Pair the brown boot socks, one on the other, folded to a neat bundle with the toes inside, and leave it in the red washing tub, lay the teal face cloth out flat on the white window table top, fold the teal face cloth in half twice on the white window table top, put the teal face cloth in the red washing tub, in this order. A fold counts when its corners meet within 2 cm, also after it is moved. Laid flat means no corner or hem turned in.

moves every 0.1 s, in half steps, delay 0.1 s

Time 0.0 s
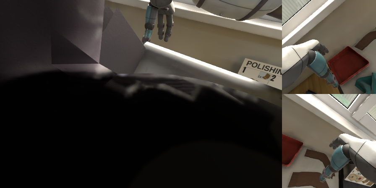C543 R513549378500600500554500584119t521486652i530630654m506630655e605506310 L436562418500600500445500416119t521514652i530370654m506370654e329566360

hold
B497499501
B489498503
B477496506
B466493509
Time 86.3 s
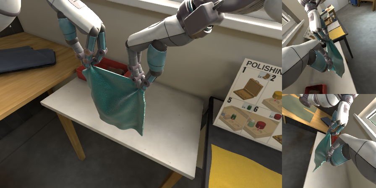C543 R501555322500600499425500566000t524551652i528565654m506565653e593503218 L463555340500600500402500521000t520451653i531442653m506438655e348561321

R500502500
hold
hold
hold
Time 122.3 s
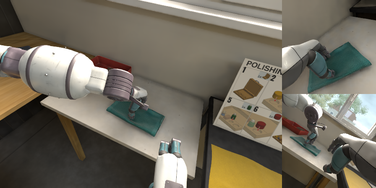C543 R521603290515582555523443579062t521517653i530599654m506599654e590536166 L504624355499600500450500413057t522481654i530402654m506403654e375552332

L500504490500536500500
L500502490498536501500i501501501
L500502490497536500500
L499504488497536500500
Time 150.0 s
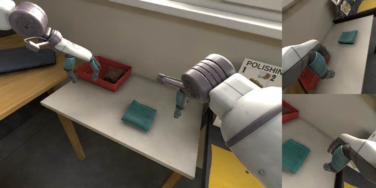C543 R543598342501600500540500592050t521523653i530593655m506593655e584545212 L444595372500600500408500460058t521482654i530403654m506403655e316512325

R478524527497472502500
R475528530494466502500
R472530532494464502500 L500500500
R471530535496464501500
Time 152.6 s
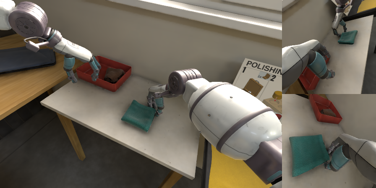C543 R525624361504599490465511593036t522529653i530586655m506585655e571550236 L444595372500600500408500460058t521482654i530403654m506403655e316512325

Rt500511498i500493499m500495499
Rt501521494i500487496m501492497
Rt502523494i500486496m501491497
Rt501510498i500493499m500495499
Rt500498502i500501502m500499501
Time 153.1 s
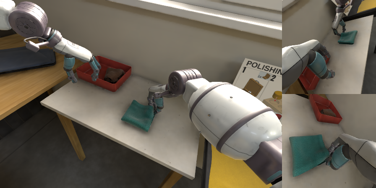C543 R525624361504599490465511593007t523548649i530573651m506577652e571550236 L444595372500600500408500460058t521482654i530403654m506403655e316512325

Rt499494502
Rt499494502i500502501m500499501
Rt499495502
Rt500496502i500502501
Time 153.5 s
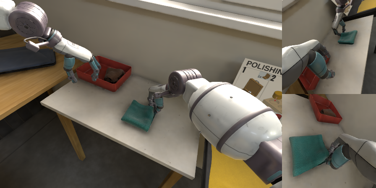C543 R525624361504599490465511593010t522545651i530574653m506576653e571550236 L444595372500600500408500460058t521482654i530403654m506403655e316512325

Rt500497501
hold
hold
Rt500498501i500501501m500501501
Rt500492501i500508501m500508501
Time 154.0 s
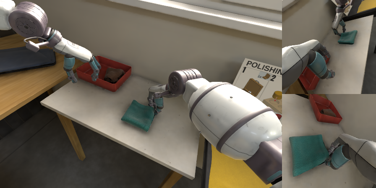C543 R525624361504599490465511593015t522540652i530576654m506575654e571550236 L444595372500600500408500460058t521482654i530403654m506403655e316512325

Rt500485501i500515500m500516501
Rt500485500i500515500m500516500
hold
Ri500504500
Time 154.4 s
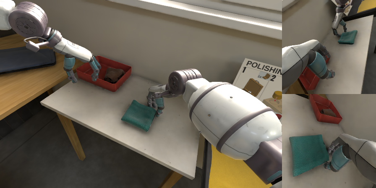C543 R525624361504599490465511593045t521525653i530591655m506591655e571550236 L444595372500600500408500460058t521482654i530403654m506403655e316512325

hold
hold
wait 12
R500488500503494500500
R499478498507486502500
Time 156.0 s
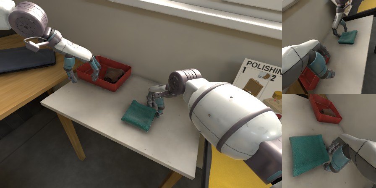C543 R525624361504599490464510593050t521523653i530593655m506593654e571550236 L444595372500600500408500460058t521482654i530403654m506403655e316512325

R498482497512478506500e514492482
R495498494515474509500
R496514495513478507500
R498524497508486507500
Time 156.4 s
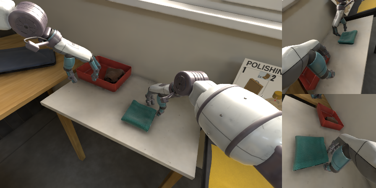C543 R524621361501600500449500586050t521523653i530593655m506593654e573549233 L444595372500600500408500460058t521482654i530403654m506403655e316512325

R498516501
hold
hold
hold
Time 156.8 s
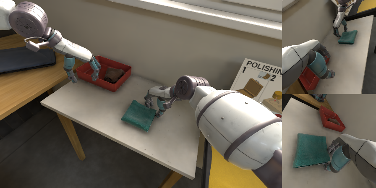C543 R524624361498600502446497584050t521523653i530593655m506593654e572552232 L444595372500600500408500460058t521482654i530403654m506403655e316512325

hold
R500502500
R500504500
R500504500
R500504500
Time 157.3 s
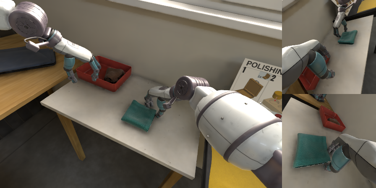C543 R524625361498600502446497584050t521523653i530593655m506593654e572552232 L444595372500600500408500460058t521482654i530403654m506403655e316512325

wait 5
R500502500
hold
R500504500
hold
hold
R502488499i500501499
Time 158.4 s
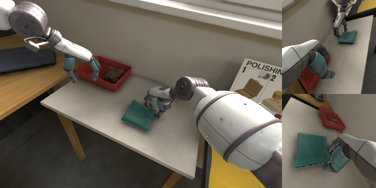C543 R524625361498600502446497584050t521523653i530593655m506593654e572552232 L444595372500600500408500460058t521482654i530403654m506403655e316512325

R503476498499502498500
R506476495498510497500
R508486491498518497500i500500501
hold
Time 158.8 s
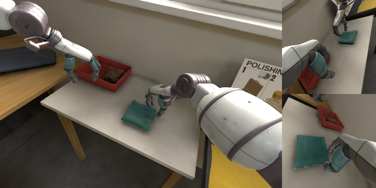C543 R525621360500600501450499587050t521523653i530594654m506593654e574550231 L444595372500600500408500460058t521482654i530403654m506403655e316512325

R503498498499504498500
hold
hold
Rt500502500i500497500m500498500
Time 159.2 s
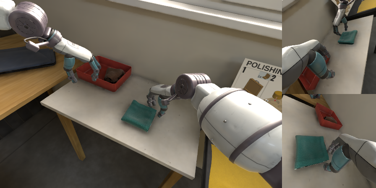C543 R525621359501600500454500589050t521523653i530594655m506593654e574550230 L444595372500600500408500460058t521482654i530403654m506403655e316512325

Rt500505500i500494500m500495500
Ri500494500
Rt500504500i500494500m500495500
Rt500504500m500495500
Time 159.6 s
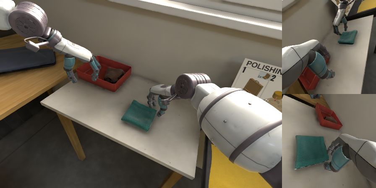C543 R525621359501600500454500589041t521527653i530588655m506588654e574550230 L444595372500600500408500460058t521482654i530403654m506403655e316512325

hold
Rt500499500i500498500m499500500
Rt500505499i500494499m500498499
Rt500501500i500499500m500499500
Rt500501500i500498500
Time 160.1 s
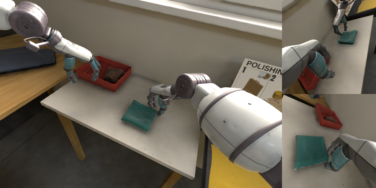C543 R525621359501600500454500589034t522530653i530583655m506585654e574550230 L444595372500600500408500460058t521482654i530403654m506403655e316512325

R500502500t500500501i500503500m500501500
R499508498t500501500m500501500
R499514498
R497516500
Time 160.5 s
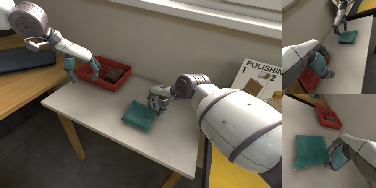C543 R525622359501600500454500589032t522532653i530584654m506584654e574550230 L444595372500600500408500460058t521482654i530403654m506403655e316512325

R498514501
hold
R500504500
hold
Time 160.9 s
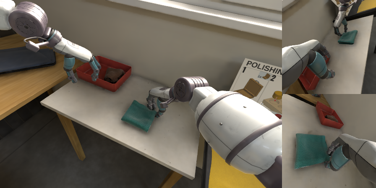C543 R525624359501600500454500589032t522532653i530584654m506584654e573552230 L444595372500600500408500460058t521482654i530403654m506403655e316512325

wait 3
R500502500
hold
hold
R500504500
hold
Ri501501501
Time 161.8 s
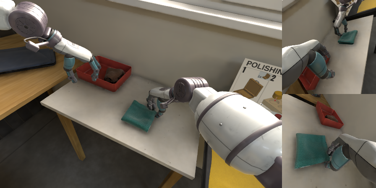C543 R525625359500600500454500589032t522532653i530584654m506584654e573552230 L444595372500600500408500460058t521482654i530403654m506403655e316512325

hold
R500502500498500501500
hold
R500502500500500500500i500501500
Ri499492499
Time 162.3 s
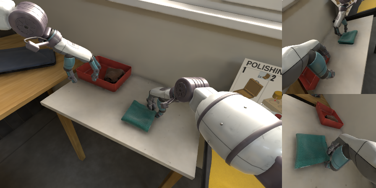C543 R525624359500600500454500589032t522532653i530584655m506584654e573552230 L444595372500600500408500460058t521482654i530403654m506403655e316512325

Ri500493500
Ri500493500
Ri500493500
Ri500493500
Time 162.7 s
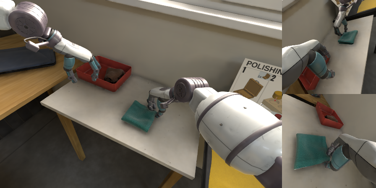C543 R525624359500600500454500589028t522532653i530577655m506584654e573552230 L444595372500600500408500460058t521482654i530403654m506403655e316512325

Ri500494499
hold
Ri500498500
hold
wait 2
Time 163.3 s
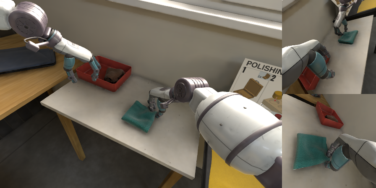C543 R525624359500600500454500589025t522532653i530570655m506584654e573552230 L444595372500600500408500460058t521482654i530403654m506403655e316512325

R500486500t500502500i500513499m500498500
R500470500500502500500t500498500i500519499m500501500
R503460500500504500500t500495500i499521499m500505500
R505462496500508500500t500491500i500513500m500509500
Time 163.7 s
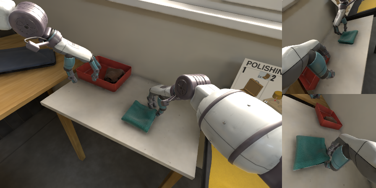C543 R525620359500600500455500589033t522531653i530585654m506584654e574551230 L444595372500600500408500460058t521482654i530403654m506403655e316512325

R508466491500516500500m500508500
R510472487500524500500t500495500i500501500
R513476485500530500500
R515480483500532500500
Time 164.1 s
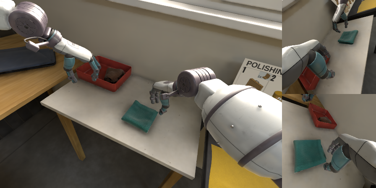C543 R527613357500600500467500594050t522523653i530594654m506593654e577549227 L444595372500600500408500460058t521482654i530403654m506403655e316512325

R515480483500534500500e511496479
R515478483500534500500
R517476482502534499500
R514480482500534497500
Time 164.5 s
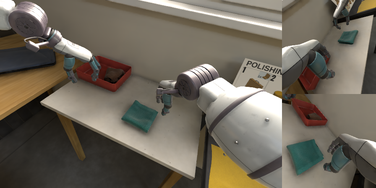C543 R530609353499600500492500600050t522523653i530593654m506594654e579548222 L444595372500600500408500460058t521482654i530403654m506403655e316512325

R517480482499534498500
R515480483500534500500
R515480483500532500500
R513482485499530498500
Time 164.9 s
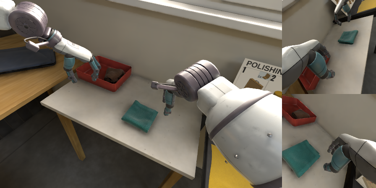C543 R534604350499600501518499598050t522523653i530593654m506594654e580550218 L444595372500600500408500460058t521482654i530403654m506403655e316512325

R510486490499524498500
R505492494499516498500
R502496496
hold
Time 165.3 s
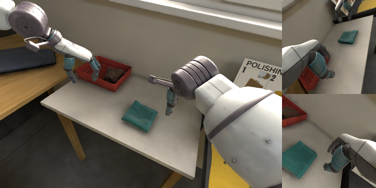C543 R536602347500600500533500594050t522523653i530593654m506594654e579551217 L444595372500600500408500460058t521482654i530403654m506403655e316512325

R502500499500500500500
hold
R498502501
R492504506500508500500e494500512
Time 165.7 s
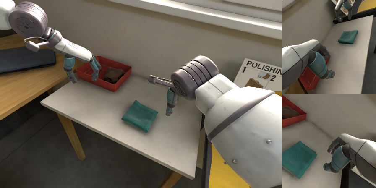C543 R536601347500600500533500594050t522523653i530593654m506594654e579551217 L444595372500600500408500460058t521482654i530403654m506403655e316512325

R487506513500516500500
R479508519500526500500
R472514522500532500500
R470514526502534499500
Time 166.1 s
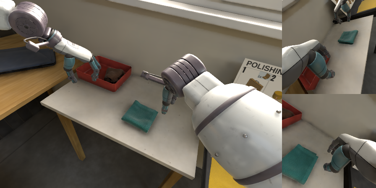C543 R532603350499600500547500589050t522523653i530593654m506594654e576553222 L444595372500600500408500460058t521482654i530403654m506403655e316512325

R471512528500536497500
R470514526499536498500
R470514526500536500500e453522557
R470514526499536498500e452518555
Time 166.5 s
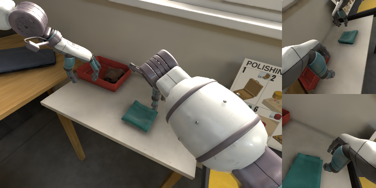C543 R526606356499600500568501573050t522523653i530593654m506594654e567559233 L444595372500600500408500460058t521482654i530403654m506403655e316512325

R470514526500536497500e447518556
R468512527500536497500
R470514526500534500500
R473514524500530500500
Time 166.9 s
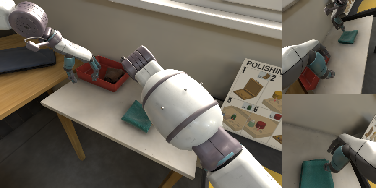C543 R520609361499600500585500552050t522523653i530593654m506594654e556564244 L444595372500600500408500460058t521482654i530403654m506403655e316512325

R475520520500526497500
R479526516500518497500
R483530513500512500500
R486534508
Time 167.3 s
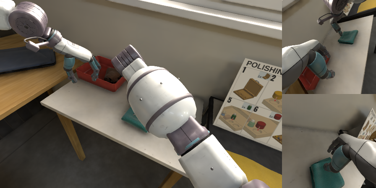C543 R515614365500600500593500537050t522523653i530593654m506594654e545567252 L444595372500600500408500460058t521482654i530403654m506403655e316512325

R486532505
R486522505e491502507
R485510507
R486502508
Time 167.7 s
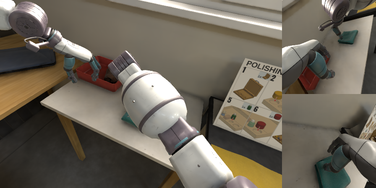C543 R512619367500600500593500536050t522523653i530593654m506594654e541569254 L444595372500600500408500460058t521482654i530403654m506403655e316512325

R485502507
R485500507
R485500507
R491500505
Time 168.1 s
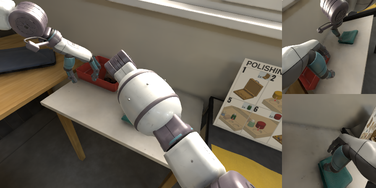C543 R509619368500600500593500536050t522523653i530593654m506594654e539569256 L444595372500600500408500460058t521482654i530403654m506403655e316512325

hold
hold
R502482499500496500500t500503500m500499500
R504468499500490500500t500506500i500496500m500495500
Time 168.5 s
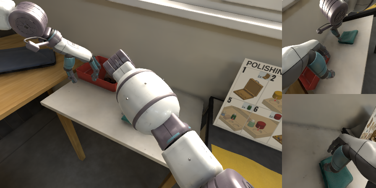C543 R508619369500600500593500536050t522523653i530593654m506594654e538569256 L444595372500600500408500460058t521482654i530403654m506403655e316512325

R508470497500482500500i500493500
R509486495500474500500t500504500i500495501m500495500
R512496496500468500500t500503500i500497500m500495500e543486474
R511498494500464500500t500503500i500496500m500496500e546484472
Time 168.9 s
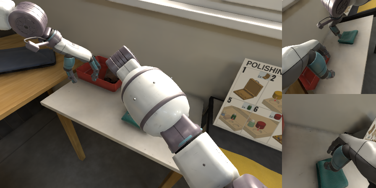C543 R509614368500600500587500550039t522529653i530588655m506588654e543567254 L444595372500600500408500460058t521482654i530403654m506403655e316512325

R512498493500464500500t500502500i500498500m500499500e546486467
R514500492500464500500t500511498i500492499m500497499e544488466
R514500495501462502500t499501500i500499500m500499500e542486465
R512502493501462502500t500506499i500496499m500497499e542486465
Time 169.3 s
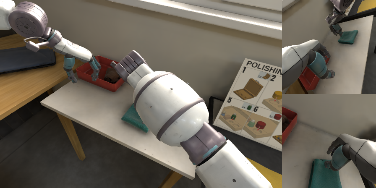C543 R512614367501600500570499572027t522536652i530582654m506584654e552564248 L444595372500600500408500460058t521482654i530403654m506403655e316512325

R515502493501464502500t500496501i500503501m500501501e540484467
R514504492501464502500
R514498495501462502500
R512500493500462500500
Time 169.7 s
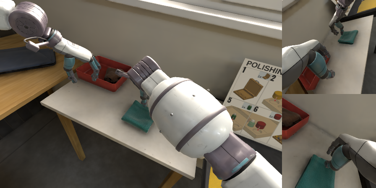C543 R515614365501600501547499588031t522533653i530584655m506584655e561561241 L444595372500600500408500460058t521482654i530403654m506403655e316512325

R512500493501464502500
R514502495501464502500
R514500495501464502500e531474478
R515500493501462502500
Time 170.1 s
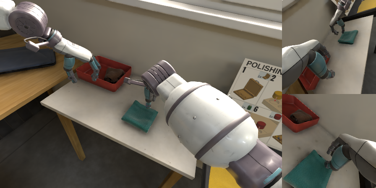C543 R518614364501600502521498598031t522532653i530584655m506584655e567557235 L444595372500600500408500460058t521482654i530403654m506403655e316512325

R512500493498462501500
R512502493498464501500
R514500495500464503500
R515502493500462503500
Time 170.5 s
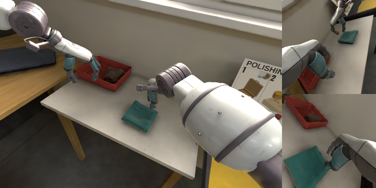C543 R520614363501600502493498600032t522532653i530584655m506584655e573551232 L444595372500600500408500460058t521482654i530403654m506403655e316512325

R514502495501462502500
R515502493501464502500e516472498
R512502493500468503500
R510504497500472503500
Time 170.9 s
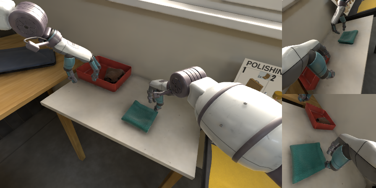C543 R523615361500600503466497594032t522532653i530584655m506584655e576546230 L444595372500600500408500460058t521482654i530403654m506403655e316512325

R509512495498474501500
R508518497500478500500
R503524498500488500500
R502530499
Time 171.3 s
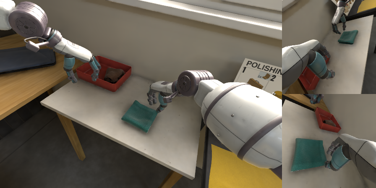C543 R525617361499600503451497587032t522532653i530584655m506584655e577544231 L444595372500600500408500460058t521482654i530403654m506403655e316512325

R499530498
R500528500
R500516500
R500506500
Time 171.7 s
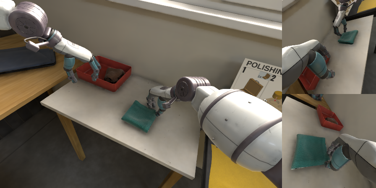C543 R525624360499600503450497587032t522532653i530584655m506584655e575547231 L444595372500600500408500460058t521482654i530403654m506403655e316512325

hold
Rt500499500
hold
R500502500
hold
R500504500
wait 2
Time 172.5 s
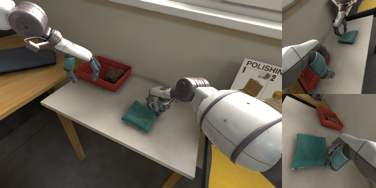C543 R525624360499600503450497587032t522532653i530584655m506584655e575548231 L444595372500600500408500460058t521482654i530403654m506403655e316512325

hold
Rt499499501
R500504500
hold
R500504500
Rt500499500
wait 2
R500504500500496500500t501500500
R501504502500488500500
R502504503500482500500t501500499i501500499
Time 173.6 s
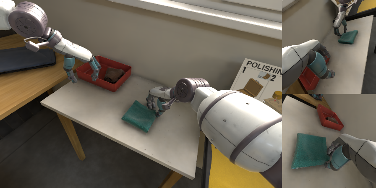C543 R525624360499600503449497586032t521531654i530584655m506584655e575548231 L444595372500600500408500460058t521482654i530403654m506403655e316512325

R504504505500482500500
R504502505500482500500
R504502505498484501500
R501502504498488501500t500502500m500498499
